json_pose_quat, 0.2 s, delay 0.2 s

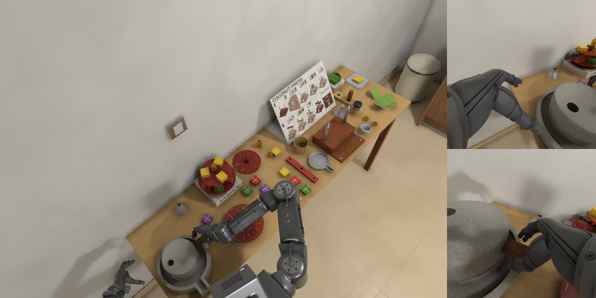R 468 -60 894, 3 45 -89, 100 -6 1, 50, tips 12 8 104, 20 70 106, 5 70 105, -9 35 52, -18 33 48. L 507 212 985, -5 -61 -79, -99 10 -2, 81, tips 13 10 103, 20 -88 105, 6 -89 105, -9 -34 55, -19 -33 49. Base. Camera -59 49 2257, 49 -31 -81, -65 -75 -11
{"right": {"position": [0.468, -0.060, 0.894], "rotation": [0.155, -0.707, -0.669, -0.171], "gripper": 0.050, "thumb": [0.012, 0.008, 0.104], "index": [0.020, 0.070, 0.106], "middle": [0.005, 0.070, 0.105], "ring": [-0.009, 0.035, 0.052], "little": [-0.018, 0.033, 0.048]}, "left": {"position": [0.507, 0.212, 0.985], "rotation": [0.233, 0.632, -0.705, 0.221], "gripper": 0.081, "thumb": [0.013, 0.010, 0.103], "index": [0.020, -0.088, 0.105], "middle": [0.006, -0.089, 0.105], "ring": [-0.009, -0.034, 0.055], "little": [-0.019, -0.033, 0.049]}, "base": [0.000, 0.000, 0.000]}

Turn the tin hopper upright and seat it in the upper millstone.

{"right": {"position": [0.468, -0.062, 0.898], "thumb": [0.012, 0.007, 0.104], "index": [0.020, 0.071, 0.106], "middle": [0.006, 0.071, 0.105], "ring": [-0.009, 0.034, 0.054], "little": [-0.018, 0.033, 0.049]}, "left": {"rotation": [0.232, 0.632, -0.706, 0.220], "index": [0.021, -0.090, 0.104], "little": [-0.018, -0.034, 0.049]}}
